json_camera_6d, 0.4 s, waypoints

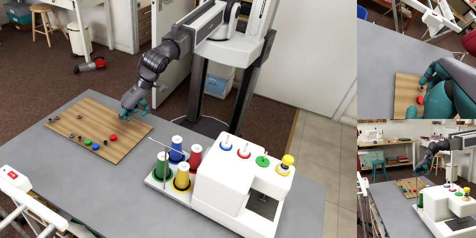R -160 -1 947, 5 72 69, -88 37 -31, 23, tips 17 19 106, 17 77 105, 7 36 86, -9 31 78, -18 32 70. Base. Camera 798, 6 -76 -65
{"arm": {"position": [-0.160, -0.001, 0.947], "rotation": [0.480, 0.588, -0.651, -0.876, 0.366, -0.315], "gripper": 0.023, "thumb": [0.017, 0.019, 0.106], "index": [0.017, 0.077, 0.105], "middle": [0.007, 0.036, 0.086], "ring": [-0.009, 0.031, 0.078], "little": [-0.018, 0.032, 0.070]}, "base": [0.000, 0.000, 0.000]}

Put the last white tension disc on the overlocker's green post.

{"arm": {"position": [-0.226, -0.032, 1.076], "rotation": [0.119, 0.650, -0.750, -0.991, 0.130, -0.044], "gripper": 0.022, "thumb": [0.016, 0.019, 0.106], "index": [0.017, 0.077, 0.105], "middle": [0.007, 0.036, 0.086], "ring": [-0.009, 0.031, 0.077], "little": [-0.017, 0.032, 0.070]}, "base": [0.000, 0.000, 0.000]}
